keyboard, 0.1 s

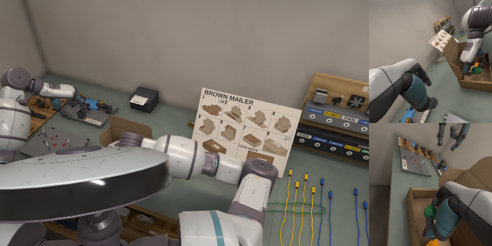R -237 958 767, 1 100 0, -51 0 86, 22, tips 25 29 133, 26 87 135, 9 56 78. L -425 800 922, 23 97 9, -89 25 -38, 24, tips 21 -27 153, 22 -89 154, 8 -54 93. Base. Camera 1009, 2 68 74, 100 -3 0

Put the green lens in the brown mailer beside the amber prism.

R> f11 w1 x15
